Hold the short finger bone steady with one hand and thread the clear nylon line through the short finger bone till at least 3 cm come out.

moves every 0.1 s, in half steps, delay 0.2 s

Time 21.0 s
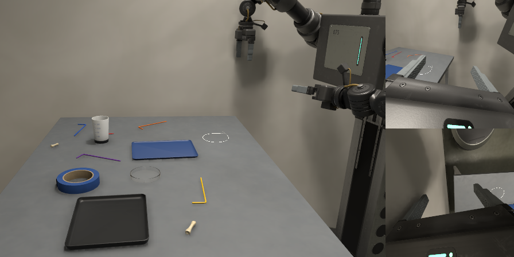C519 R561556660500600500528500404110e574483601 L596566537458509590589521540110e681576446

hold
B503500501
B510500505
B521500511
B532500516
B542501520
R494502504504502498500 B551501525
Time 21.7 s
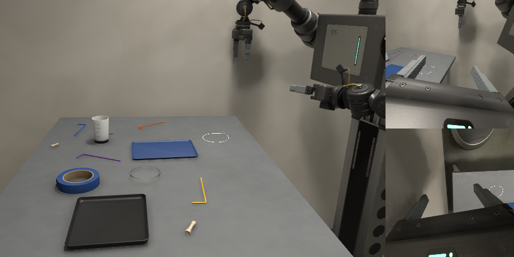C519 R555556657500600500530500405110e570483598 L593566534456509589588521542110e679576445

R498500506 B557501528
R500500506 L500500498 B563502530
B568502534
R496502499 B570502533
R498500500 B571502533
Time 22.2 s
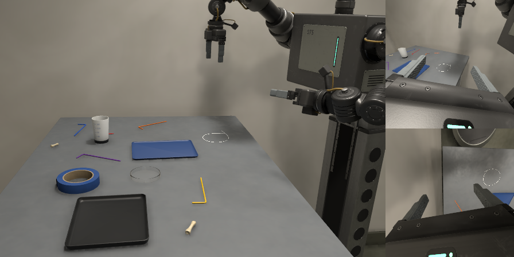C519 R522556636500600501538501408110e544483580 L571566517447509584584521550110e667576438

B568502533
B566502532
B561502529
B556502527
R501500498 B547501522
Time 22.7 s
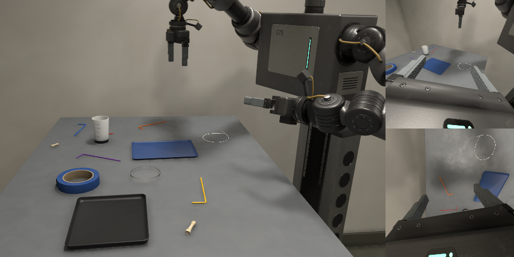C519 R484556605500600501549501413110e513483552 L547566492438509578577521560110e652576426

R502500499 B539501517
R506498494496498501500 L503498505 B528501513
B517501509
hold
hold
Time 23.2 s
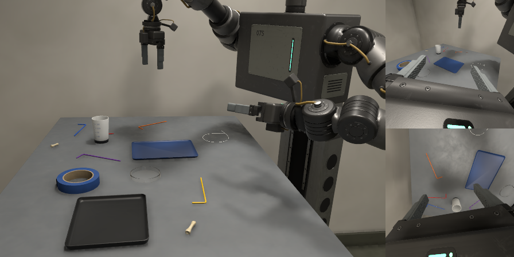C519 R463557583500600500556500417110e494483531 L534566476432509573573521565110e643576416

L503498503
hold
hold
hold
hold
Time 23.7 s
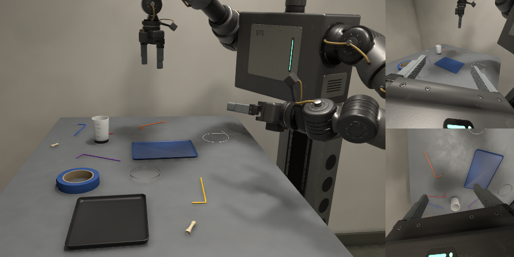C519 R464556583500600500556500417110e494483531 L534566477432509573573521565110e642576416

hold
R497500501500496500500
R494502498500494500500
R491506495499488502500e502492505
R487508495497482501495e502486505
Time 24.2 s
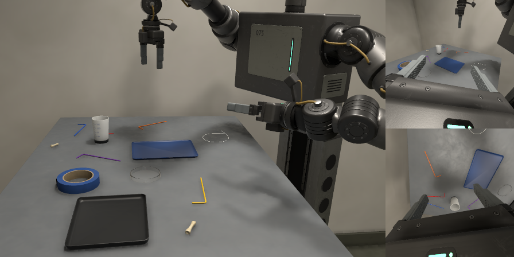C519 R463556583500600500558500418110e493483531 L535566477432509573573521565110e643576416

R481508493497472503500e501484511
R475510493497466503492e501480511
R470512490497460503500e500474517
R466516488496456505496e501468522
R467516486498452506500e502466526
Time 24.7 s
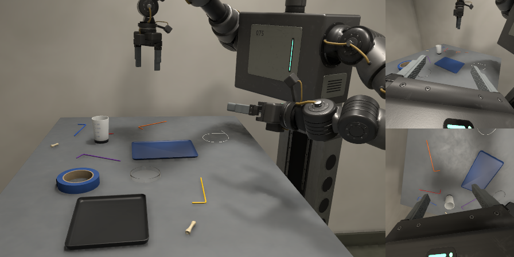C519 R458559581499600497575499434102e493479534 L535566477432509573573521565110e643576416

R466516488497450508496e499466527
R464516488497450508500e495468532
R462518487497450508496e488480528
R463518485497448508500
R463518485497450508497
